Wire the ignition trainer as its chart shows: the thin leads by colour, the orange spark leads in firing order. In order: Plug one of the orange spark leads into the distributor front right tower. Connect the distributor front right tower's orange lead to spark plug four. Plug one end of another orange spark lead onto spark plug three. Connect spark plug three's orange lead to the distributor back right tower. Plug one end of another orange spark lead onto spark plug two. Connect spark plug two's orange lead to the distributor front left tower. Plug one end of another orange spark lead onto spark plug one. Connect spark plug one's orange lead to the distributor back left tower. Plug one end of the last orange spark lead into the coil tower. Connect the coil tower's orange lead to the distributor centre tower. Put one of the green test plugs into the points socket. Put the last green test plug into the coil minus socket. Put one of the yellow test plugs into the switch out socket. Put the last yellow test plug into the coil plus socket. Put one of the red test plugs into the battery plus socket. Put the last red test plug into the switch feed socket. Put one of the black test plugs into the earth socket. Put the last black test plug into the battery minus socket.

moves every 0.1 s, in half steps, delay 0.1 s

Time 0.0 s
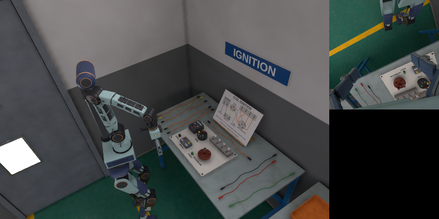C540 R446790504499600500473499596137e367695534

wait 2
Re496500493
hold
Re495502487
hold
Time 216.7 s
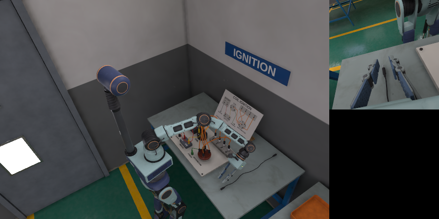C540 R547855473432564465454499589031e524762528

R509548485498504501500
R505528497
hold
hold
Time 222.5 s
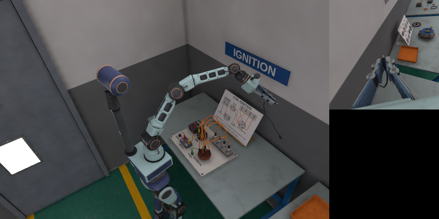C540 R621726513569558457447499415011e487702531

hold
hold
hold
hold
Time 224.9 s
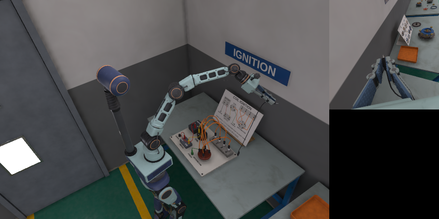C540 R621726513569558457447499415011e487702531

R499436552493494487500e490502523
R501422566489490482500e487504528
R501412584488488478500e485504531
R499410593487486474500
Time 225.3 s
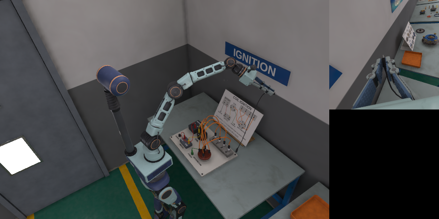C540 R621713523576550458452499412011e485702535

R494410605487484474500
R489418608490484476500
R482430612492484477500
R475440616493482479500
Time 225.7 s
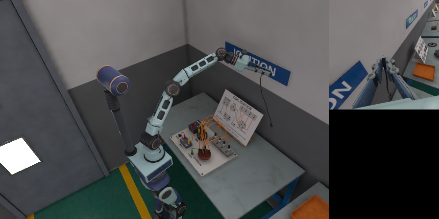C540 R620694545587532463462499408011e481703542

R463450619493482481500
R455460621496482485500
R446476619497482488500
R440490617498484492500
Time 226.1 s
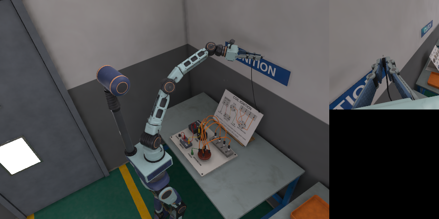C540 R612683571595518474474500403011e474703549

R432502613499484496500
R426512612500484500500
R423522607501486502500e447500526
R420528606501486504500
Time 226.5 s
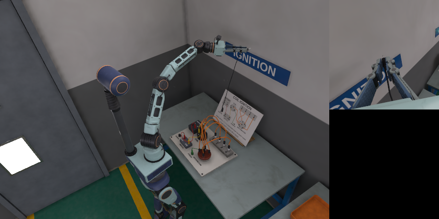C540 R597683596598514486486499401011e463702554

R419534602500486506500
R418538596501488510500
R413542595501488510500
R411546595501486512500
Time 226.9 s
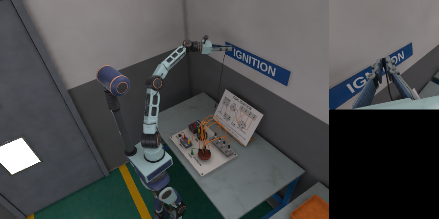C540 R579690618598518496496499400011e453702559

R412552591499486513500
R413554585500488515500
R411558585500488516500
R408560582498488517500
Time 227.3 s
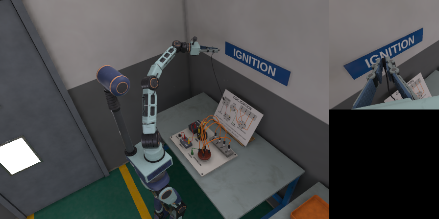C540 R560700637596526505506499400011e446703562

R408562576496488518500
R406566574497488519500
R409570569497490521500
R408574565498488523500
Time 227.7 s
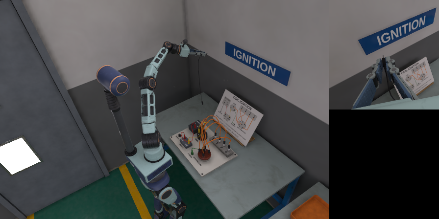C540 R539714654591539513515499401011e441707566

R406578560496488526500
R406580551495488528500
R408584543494488531500e487520520
R406592535490488534500e490518517
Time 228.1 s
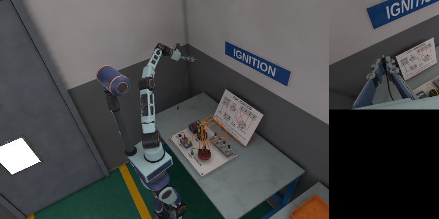C540 R519731667581555519523499403011e439711571

R407598522489488538500e498510509
R415604508488490540500
R425604489486490543500
R429606475485490545500
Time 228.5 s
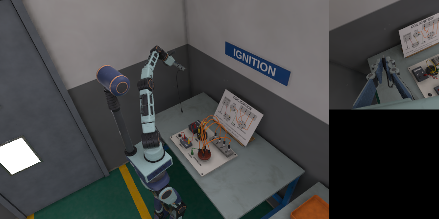C540 R499752672562576519531499405011e437714573

R436610461485492545500
R448608450483496546500
R459608436483498546500
R471604429483498546500
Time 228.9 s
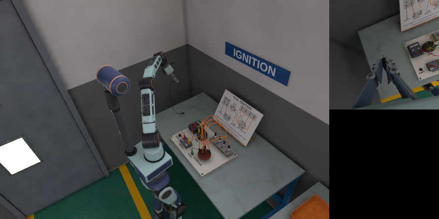C540 R484776664533593512536499407011e441710569

R479604421482498544500
R485604417482500544500
R490604416482502542500e548506496
R498602414483504539500e550514501
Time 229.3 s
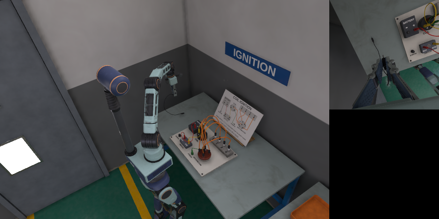C540 R479798647502600500537500407011e451707566

R503602410485504539500e558520501
R506598412487506538500
R508598413487506537500
R510600413486506535500
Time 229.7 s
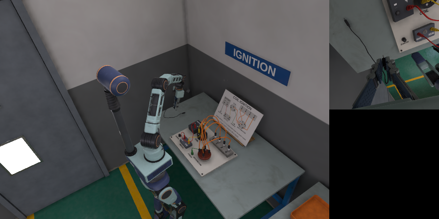C540 R479820628472596490534500406011e463711566

R513600414488506534500
R515600414490506534500e575566509
R514590426493506527500e564566508
R510576444493504520500
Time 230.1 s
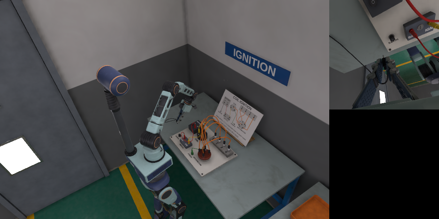C540 R481839612451585484530500405011e480723568

R507560463495502512500
R505546478498502507500
R503524489
R501506498
